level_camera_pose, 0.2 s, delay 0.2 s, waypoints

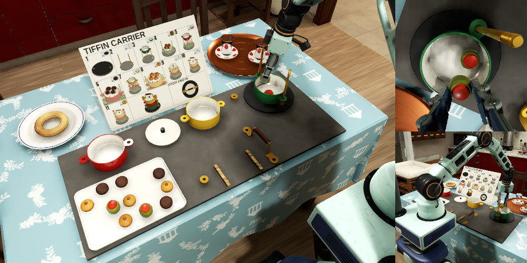R 233 711 877, -16 99 6, -30 1 -96, 36. Base. Camera 829, -2 76 65, 100 2 0
R558678469484599506470501404036 B500500500

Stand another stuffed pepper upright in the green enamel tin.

R558679469483598505470500405033
